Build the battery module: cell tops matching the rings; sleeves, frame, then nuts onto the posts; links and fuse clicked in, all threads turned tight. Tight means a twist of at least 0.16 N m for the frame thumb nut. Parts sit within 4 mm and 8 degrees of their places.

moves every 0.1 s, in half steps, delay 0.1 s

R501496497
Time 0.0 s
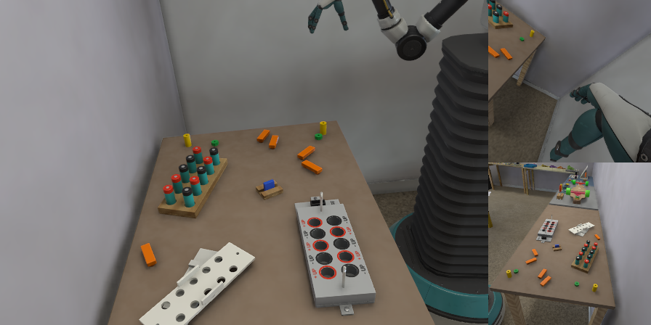C533 R564597607500600500401500510096t515488623i521606624m504606625r487607622l472604602e632612592

Rm500498500
Ri498500500m500481499r500489501l500498501
Ri496500500m500456485r500458494l502476507
Ri495500500m502444462r502436467l506446496
Rm502458456r503448447l507438468
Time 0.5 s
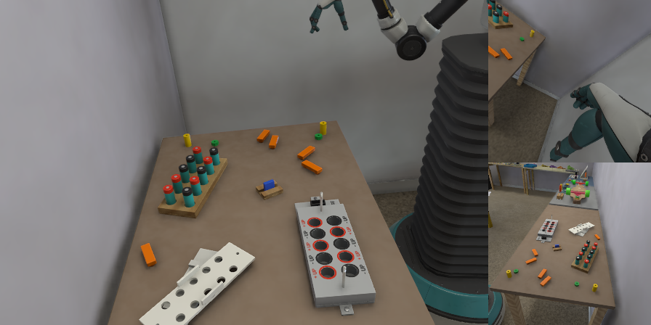C533 R563597607500600500401500510087t515488623i518605624m504574618r487579621l473590608e631612592

Ri498500500m502481468r502475456l504461454
Rl502488462
Rm500498493
Rt500501500i499499500m500500495r500501495l501500494
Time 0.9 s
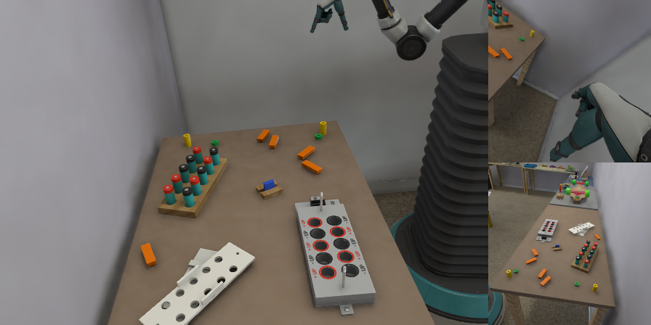C533 R563597607500600500401500510072t515488623i516605624m506544579r490539571l478539563e631612592

Rt500511501i499489501
Rt500514501l500500499
R503496497t500515501i500485501
Rt500513500i500487500
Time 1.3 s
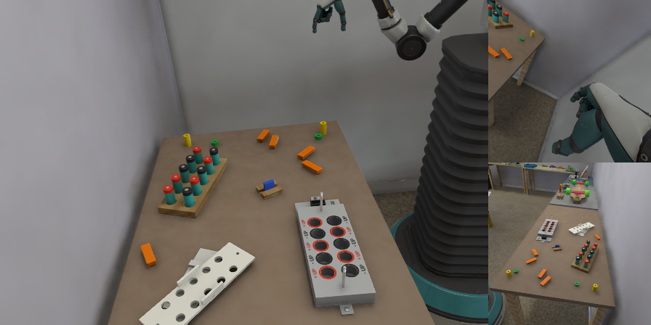C533 R563597607500600500401500510055t515499624i515595625m506544574r490540567l479539560e631612592

Rt499513500i500487500
R501496497t500513500i500488500
Rt500512500i500488500
Rt500510500i500495500
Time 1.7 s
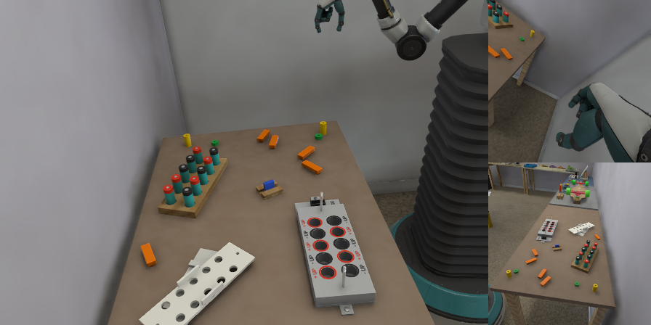C533 R564597607500600500401500510032t515515624i515579625m506544574r490540567l479539560e632612592

Rt500503500i500495500
Rt500502500i500496500
R503494495i500497500
Rt501512498i501487498m500500498r500500498l500500498
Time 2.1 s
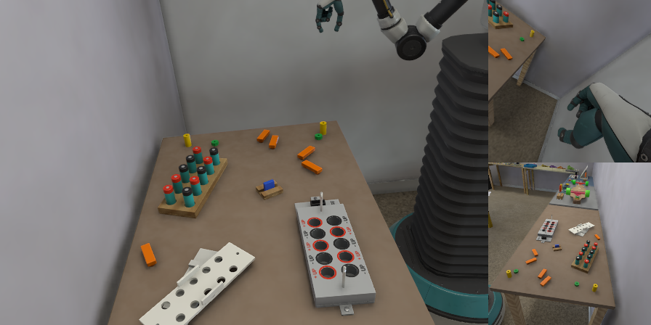C533 R564597607500600500401500510022t515521624i515572625m506544574r490540567l479539560e631612592

Rt500503499i500496499m501500500r500500499l501500500
Rt501511498i501488498m500500498r500500498l500500498
Rt499495501i499506501m500500501r500500501l500500501
R501496497l500500501
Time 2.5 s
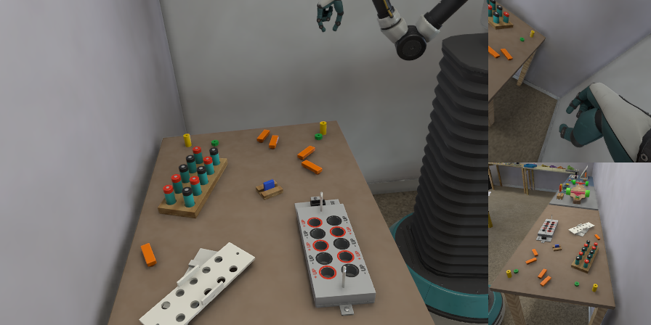C533 R564596607500600500401500510009t516529623i516563624m506543573r490540565l479539558e631612592

R501486497m500500502r500500501e503490503
R503468497e503474503
R503452497t500499500i500501500e505458503
R503454497e507456502
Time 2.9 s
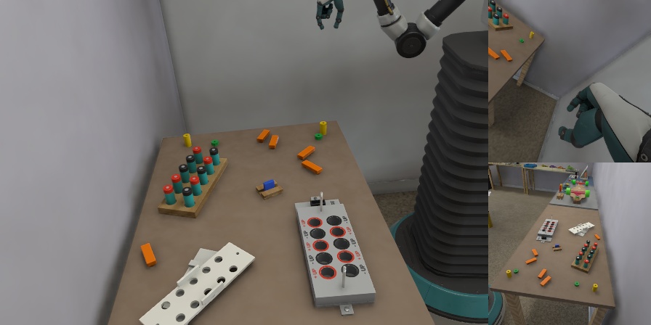C533 R564593607500600500401500510019t515523624i515571625m506543574r490540566l479539560e631609592

R503468497e509466501
R501486497
hold
hold
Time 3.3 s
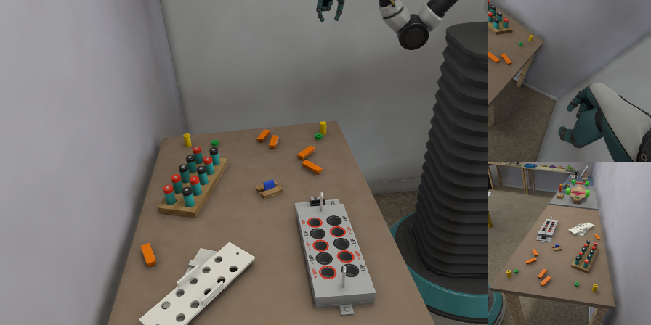C533 R564588607500600500401500510020t515523624i515571625m506543574r490540566l479539560e632602591

hold
hold
hold
B501500502
B503501508
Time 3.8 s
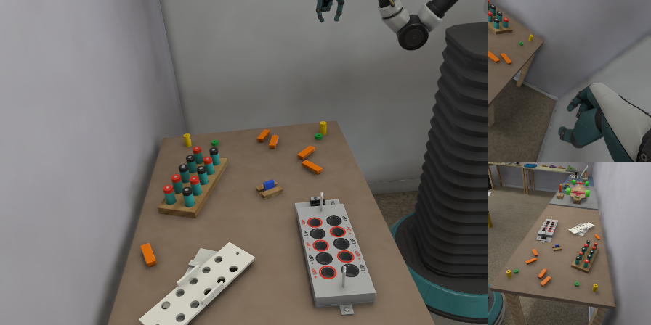C533 R564588607500600500401500510020t515523624i515571625m506543574r490540566l479539560e632603591

B506503517
B509505527
B513506536
B516507543
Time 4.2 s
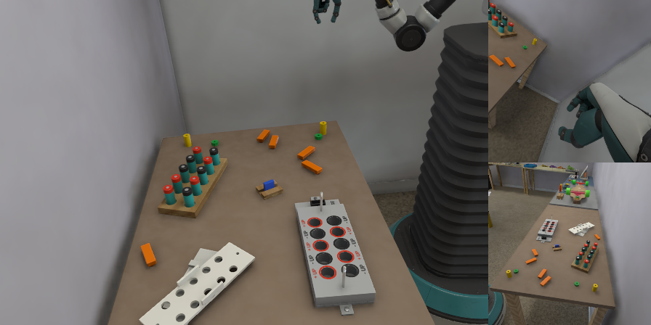C533 R559587601500600500400500506020t515523624i515571625m506543574r490540566l479539560e627603588

B519509551
B520510558
B522511564
B525512570
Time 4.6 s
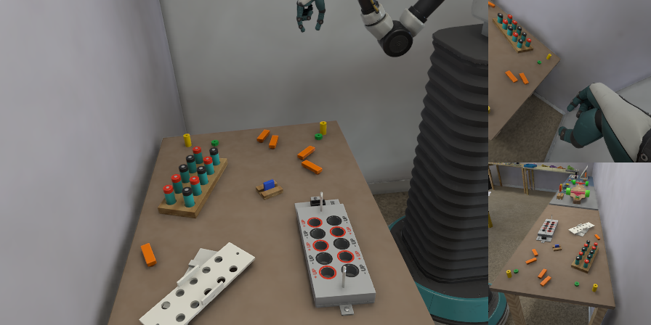C533 R542588580500600500400500491020t515523624i515571625m506543574r490540566l479539560e611603577

B527514574
B528514578
B528515582
B529515584
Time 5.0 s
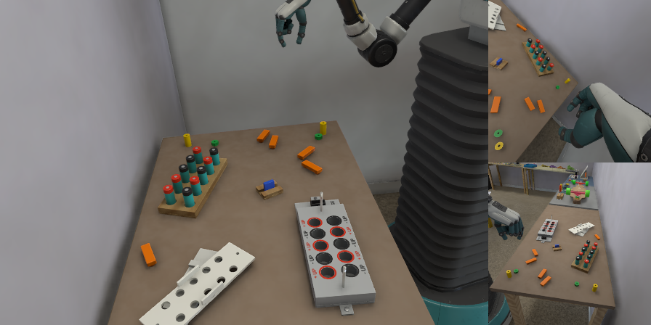C533 R523588544500600500404500470020t515523624i515571625m506543574r490540566l479539560e591603556

B530516585
B530516585
B530516585
B529515583
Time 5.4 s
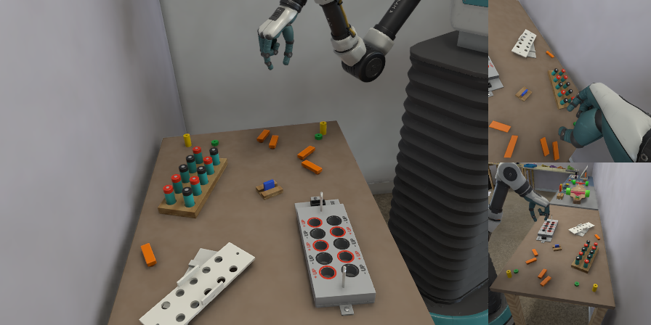C533 R512588500500600500415500448020t515523624i515571625m506543574r490540566l479539560e575603528

B528514580
B527514577
B525513572
B524512567
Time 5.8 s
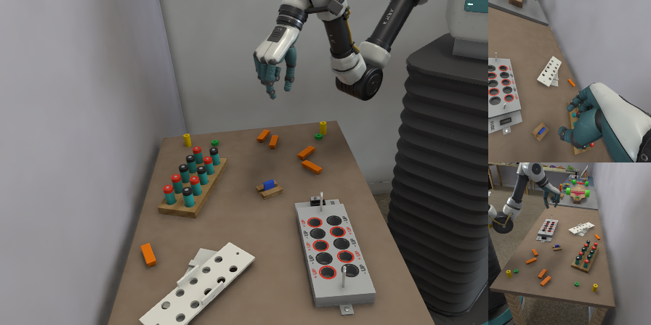C533 R511588456500600500429500429020t515523624i515571625m506543574r490540566l479539560e566603498

B521511560
B519510555
B517508548
B514506539
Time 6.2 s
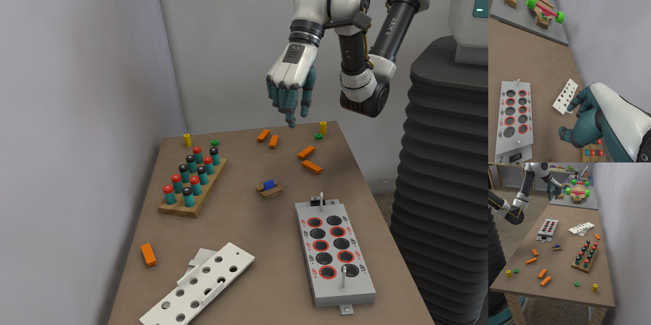C533 R518588422500600500443500418020t515523624i515571625m506543574r490540566l479539560e564603474

B511505531
B508503522
B505502513
hold
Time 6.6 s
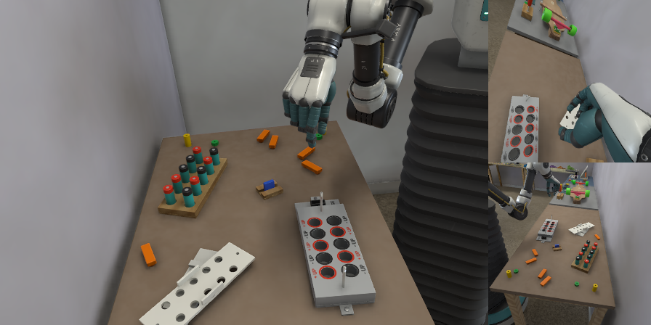C533 R524588405500600500451500413020t515523624i515571625m506543574r490540566l479539560e565603462

hold
hold
hold
hold
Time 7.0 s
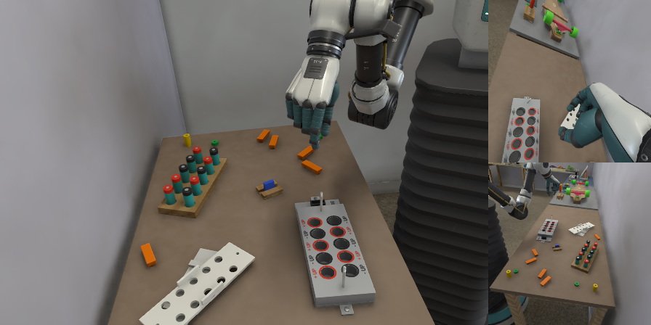C533 R525588404500600500452500412020t515523624i515571625m506543574r490540566l479539560e565603461

hold
R503498501
R496504506500504500500
R485514513501510497500
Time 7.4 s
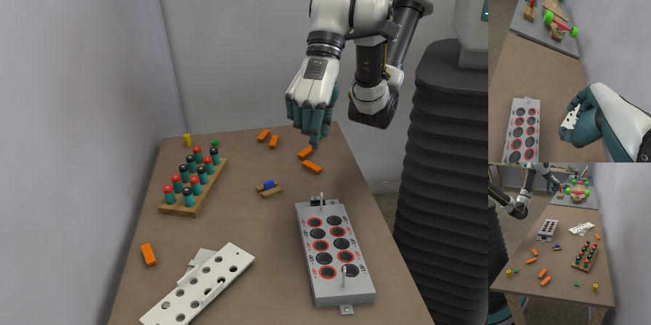C533 R525588404500600500452500412020t515523624i515571625m506543574r490540566l479539560e565603461

R473526519503516497500
R462538527504522494500
R452546534504526494500
R443554545506532494500
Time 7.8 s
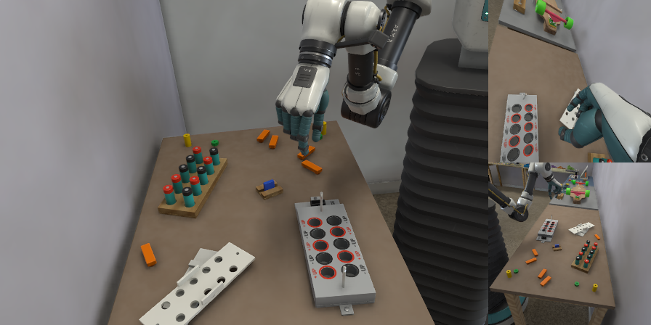C533 R520593407503600501444503417020t515523624i515571625m506543574r490540566l479539560e561604467

R434558555507536496500
R428560563507540496500
R424560570506544498500
R421558580504546499500
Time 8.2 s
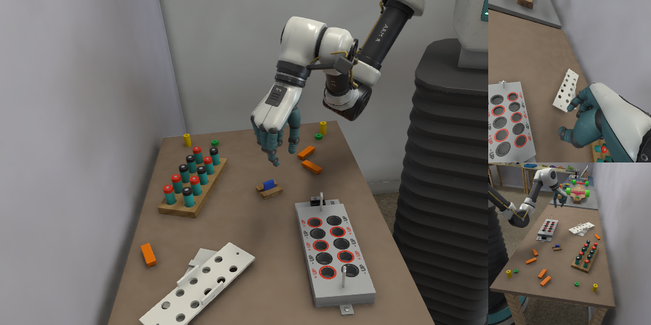C533 R507605417508600505427509433020t515523624i515571625m506543574r490540566l479539560e553605483

R419552587503544501500
R418544591503544503500
R420534591501544504500
R423524588502542506500
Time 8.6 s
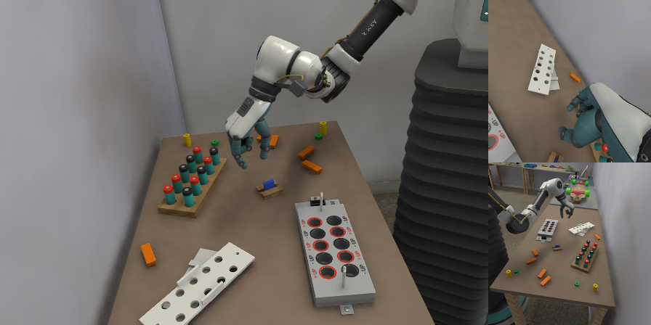C533 R490616434509599505410511458020t515523624i515571625m506543574r490540566l479539560e544601505

R427516582500538506500
R432508576501536508500
R440500568499532509500
R447494559499526509500
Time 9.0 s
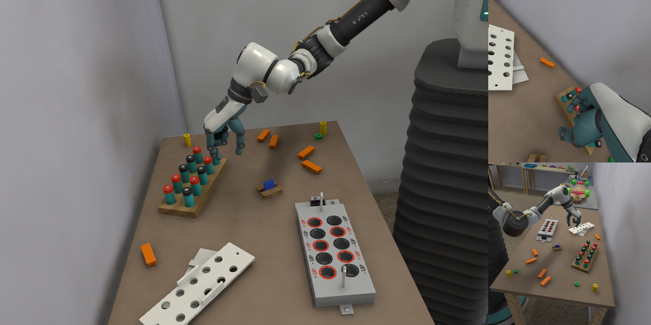C533 R475620451507600503402507484020t515523624i515571625m506543574r490540566l479539560e537589522

R456490548499522509500
R464490539498518507500
R475490527497514505500
R484492516499508504500
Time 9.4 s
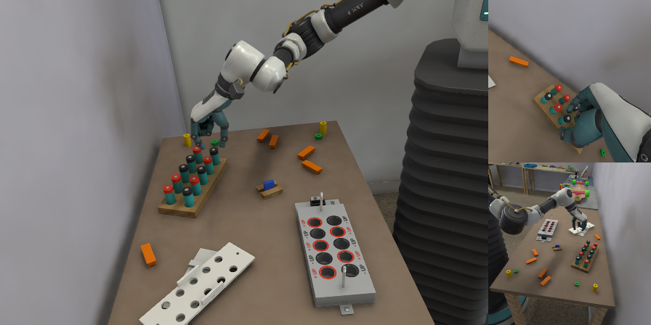C533 R466619461502600501400502500020t515523624i515571625m506543574r490540566l479539560e533579530

R492494507
hold
R502496499500500500500
hold
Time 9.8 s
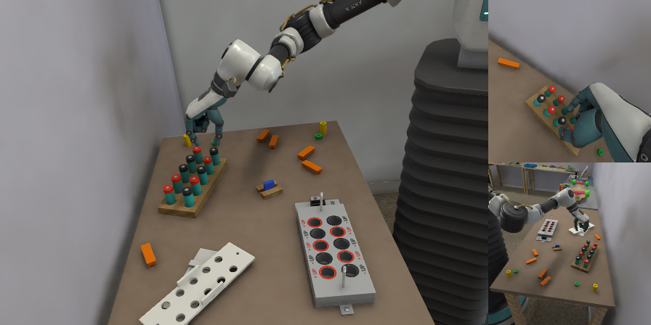C533 R463619463500600500400500503020t515523624i515571625m506543574r490540566l479539560e532576531

hold
hold
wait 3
R501496497
hold
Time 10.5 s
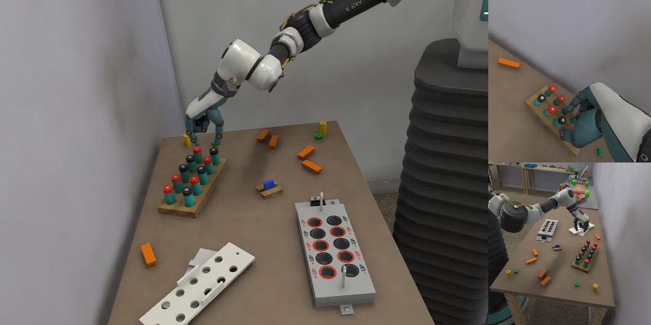C533 R463619463500600500400500503020t515523624i515571625m506543574r490540566l479539560e532576532

hold
R502498499
R502496499
R494490496500504500500
R484488490500510500500
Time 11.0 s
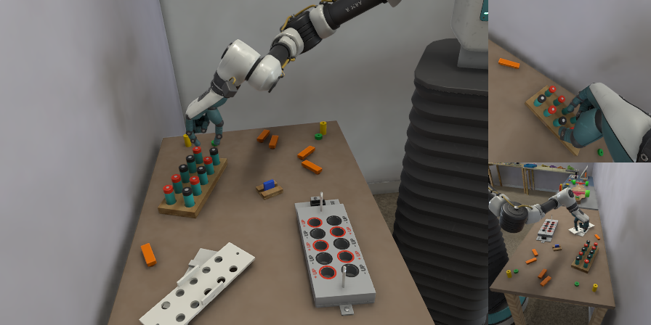C533 R463619463500600500400500504020t515523624i515571625m506543574r490540566l479539560e532577531

R464500480500518500500
R448518468501524502500
R443538466501524502500
R447556473
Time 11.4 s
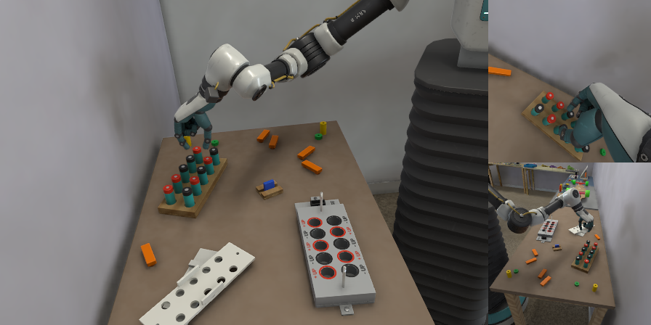C533 R455620459500600500401500516020t515523624i515571625m506543574r490540566l479539560e534588516

R463568495501500502500
R492572519501482502500
R511562534501474502500
R517544532501476502500
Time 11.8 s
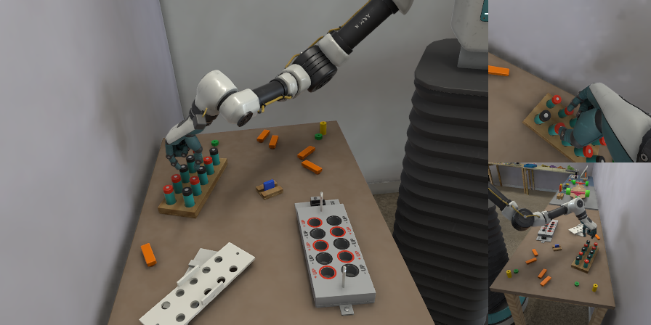C533 R449634459500600501401500513020t515523624i515571625m506543574r490540566l479539560e537593504

R512526519498486501500
R508512506
hold
hold
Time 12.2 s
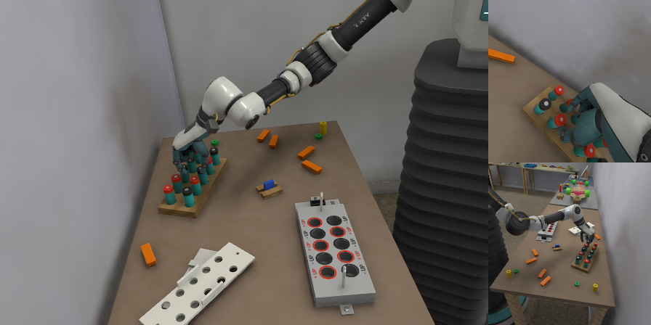C533 R451639462500600500400500504020t515523624i515571625m506543574r490540566l479539560e539594513

R502496499
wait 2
R503496501
R503496503
hold
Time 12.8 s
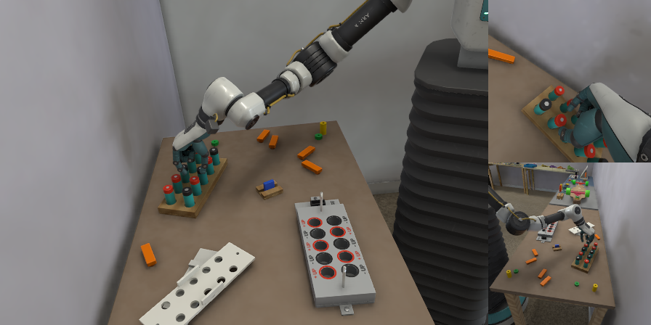C533 R451639462500600500400500504020t515523624i515571625m506543574r490540566l479539560e539594513

hold
hold
R499510498501498502500
R499524498
R501534497502498499500
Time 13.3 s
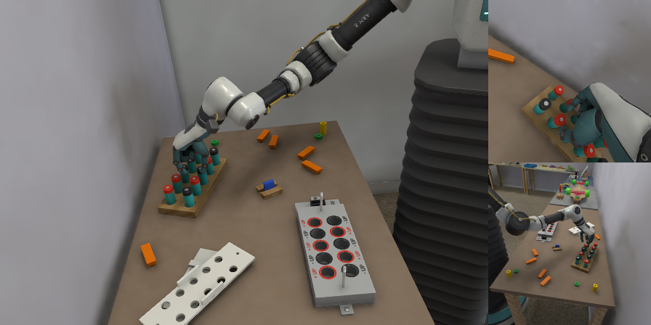C533 R451640462500600500400500504020t515523624i515571625m506543574r490540566l479539560e539594514

R501532497
R502518499
hold
hold
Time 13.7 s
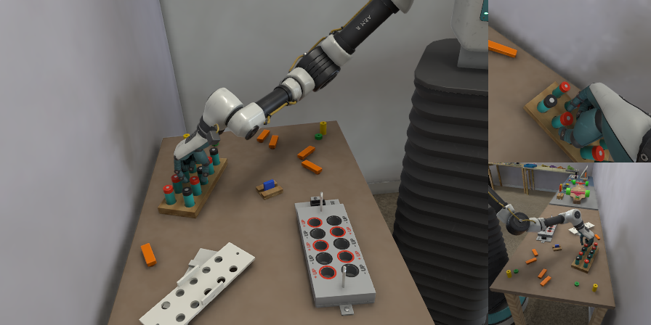C533 R451646462500600501400500503020t515523624i515571625m506543574r490540566l479539560e541596510

Rt500505500i500495500
hold
R502498499t500505500i500495500
Rt500504500i500495500
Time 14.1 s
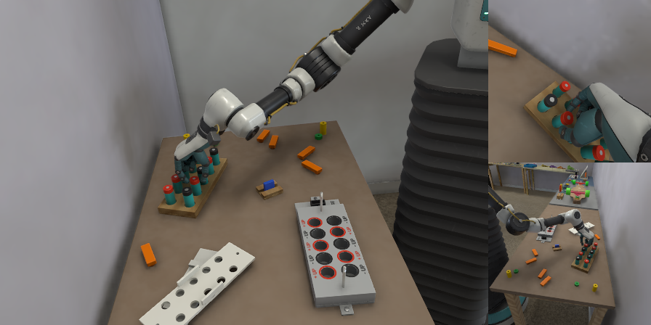C533 R451646462500600501400500503015t515526624i515568625m506543574r490540566l479539560e541596510

Rt500504500i500495500
Rt501500500i500499500
Rt501505498i501494498m500500499r500500499l500500499
Rt501511497i502489497m500500497r500500497l501500497
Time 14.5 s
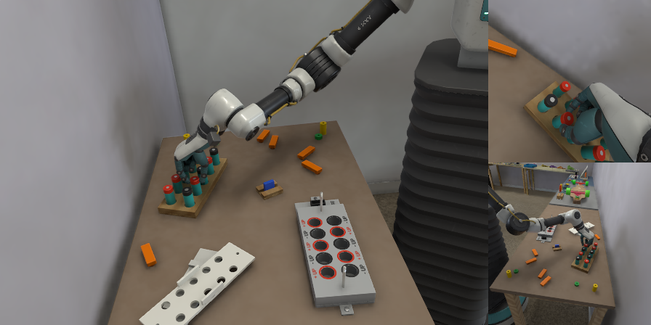C533 R451646462500600501400500503012t515528625i515565626m506543574r490540566l479539560e541597510

Rt501515496i502486496
Rt501514496m500500497r500500497l501501497
Rt501514496m500500497r500500497l501501497
Ri502487496m500500497
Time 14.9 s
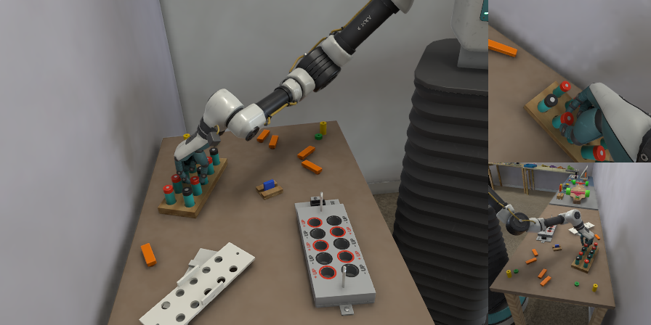C533 R451647462500600501400500503010t515529624i516564625m506544572r490540563l479539557e541597510

Rm500500497r500500497l500500498
Rm500500497r500500497l500500498
R503488501
R503474501m500500497r500501497l500501498
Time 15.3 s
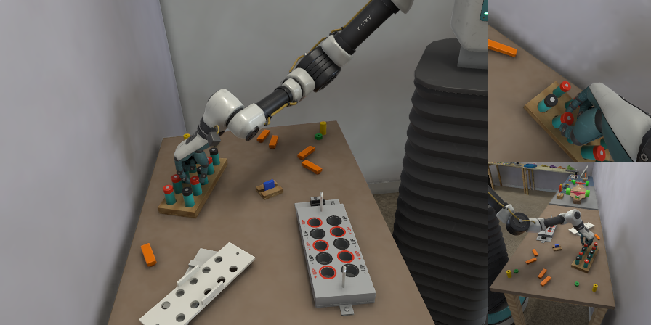C533 R451647462500600501400500503010t515529624i516564625m507544568r490540560l479540554e541597510

R508456498500496500500
R518442490500490500500m500500497
R534440483500480500500
R550452473500470500500m500501498r500501499l500501499
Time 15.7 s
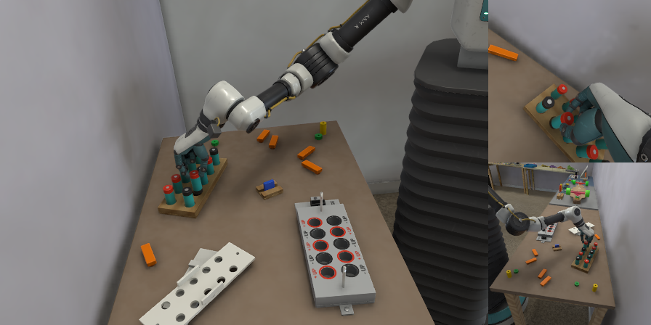C533 R452640461500600501400500500010t515529624i516564625m507544565r490541557l478541552e539594514

R564472469500462500500
R567486466500460500500
R568494464499458498500r499501499
R568498462499458498500
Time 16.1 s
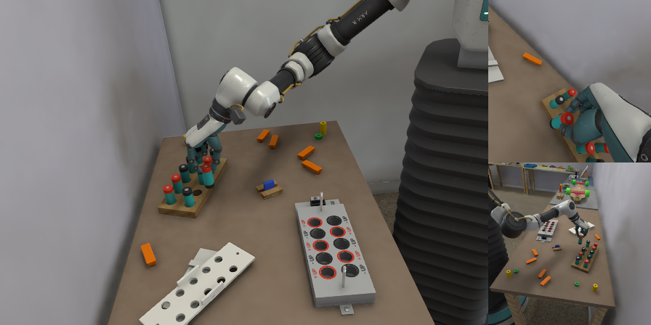C533 R463634456499600501403499477010t515529624i516564625m507545563r490542556l478542551e539591524

R568498464499458498500
R568498464499458498500
R568496464500458500500
R566496464500458500500
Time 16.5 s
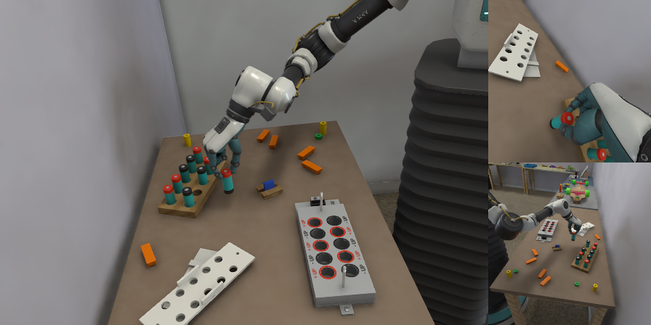C533 R476634448500600501413500451010t515529624i516564625m507545563r490542556l478542551e540590529

R568498464497460499500
R568498462499458498500
R568498464500458500500
R568496462500458500500
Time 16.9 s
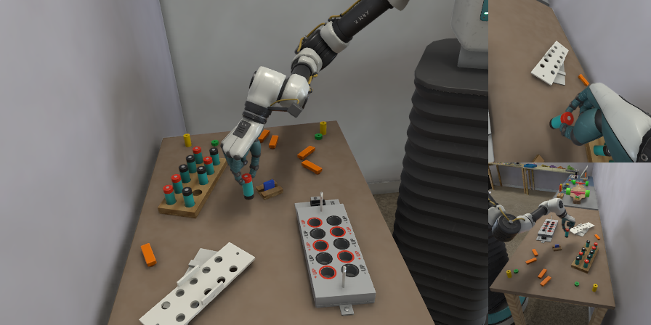C533 R488634441500600500430500429010t515529624i516564625m507545563r490542556l478542551e543591531

R566498464499460498500
R568498462499458498500
R566498464500458500500
R568496462500458500500
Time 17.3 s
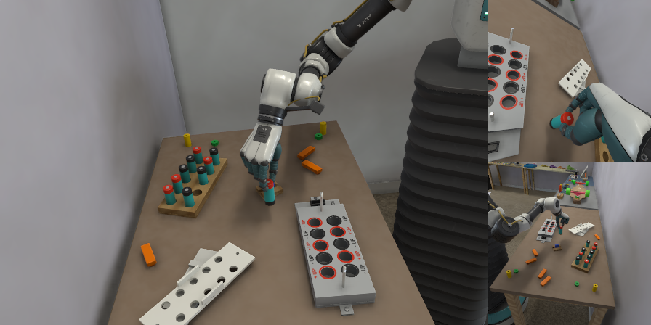C533 R501634434500600500453500412010t515529624i516564625m507545563r490542556l478542551e546596528

R568498464500458500500
R568498462499458498500
R566500464499460498500
R562504465499462498500
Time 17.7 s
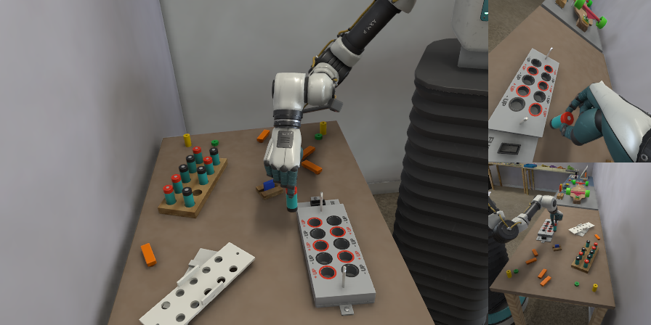C533 R514634427499600500480500402010t515529624i516564625m507545563r490542556l478542551e551603521

R552512473500470500500
R532518481500480500500
R517518493
hold
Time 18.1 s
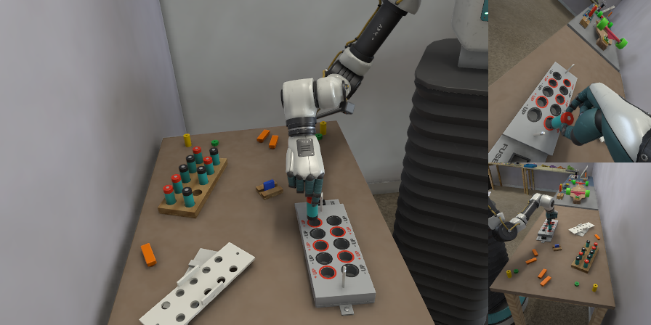C533 R524637422500600500501500400010t515529624i516564625m507545563r490542556l478542551e558609513

R502500499500500500500
hold
hold
hold
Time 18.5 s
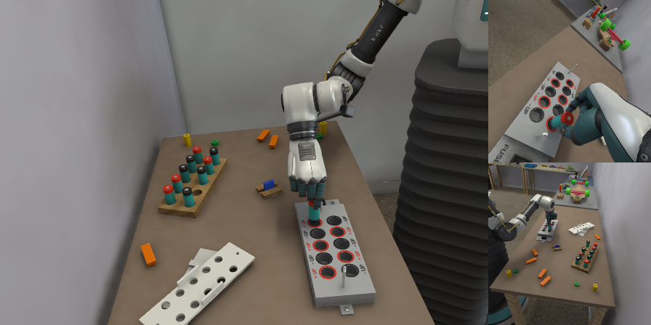C533 R524638421500600500502500400010t515529624i516564625m507545563r490542556l478542551e559610513

hold
hold
R501496497
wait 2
R502498499
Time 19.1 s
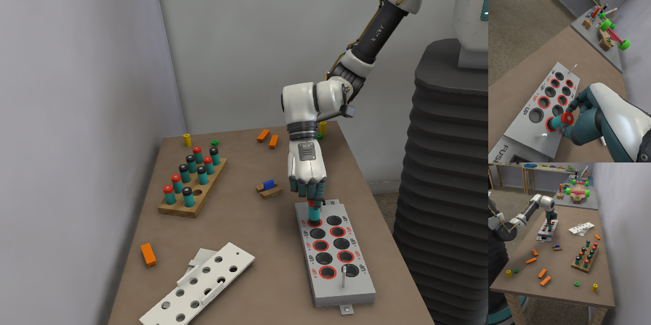C533 R524638421500600500502500400010t515529624i516564625m507545563r490542556l478542551e559610513

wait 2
R504500501498498501500t502513497r500501500
R505504503
R505508503
R503512501
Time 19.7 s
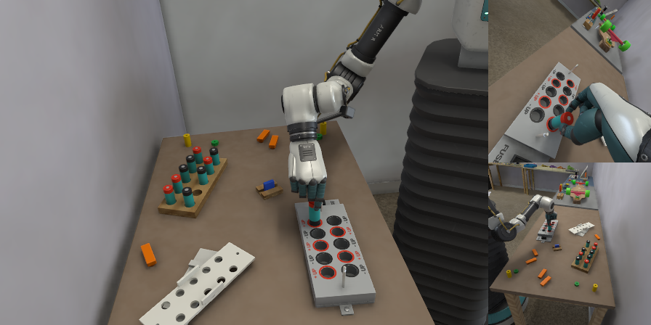C533 R525639421500600499503499400010t515529624i516564625m507545563r490543556l478542551e559610513

R502520499
R502526499501500502500
R502526499
R504522499
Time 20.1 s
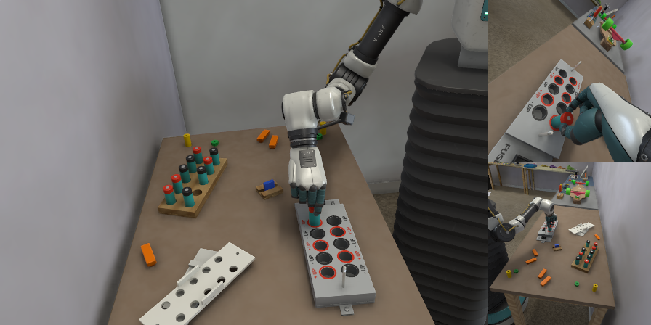C533 R525644422499600499503499400010t515529624i516564625m507545563r490543556l478542551e561611513

R502512499
hold
hold
Rt501507498i501493498
R502498499t500499500i500499500
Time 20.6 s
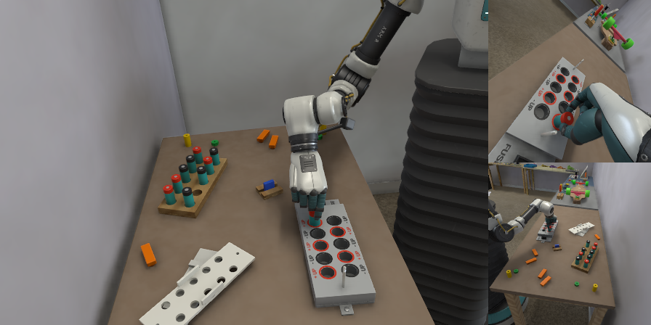C533 R525646422499600499503499400011t515528624i516564625m507545563r490543556l478542551e563612513

Rt500498500i500502500
Rt500496500i500504500
Rt500495500i500506500m500499503r500499502l500499501
Rm500499506r500500504l501497503
Rr500499504l500499504
Rm500500506r500497504l500499503
